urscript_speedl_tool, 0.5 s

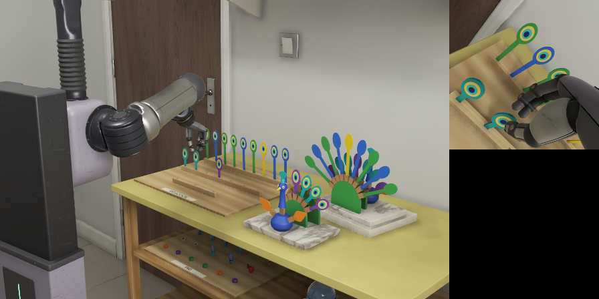R -103 560 1995, -1 100 0, 73 1 69, 14, tips 13 26 104, 20 53 105, 5 53 105, -8 34 55. Base. Camera 660, 0 27 96, 100 1 0

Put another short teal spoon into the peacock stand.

speedl(in_tool([-0.001, -0.001, 0.036, 0.00, -0.03, 0.00]), a=5)
rq_move(255)
set_thumb([0.000, 0.015, -0.001])
set_index([0.000, -0.016, 0.000])
set_middle([0.000, -0.017, 0.000])
set_ring([0.000, 0.000, 0.000])
set_base([0.000, 0.000, 0.000])
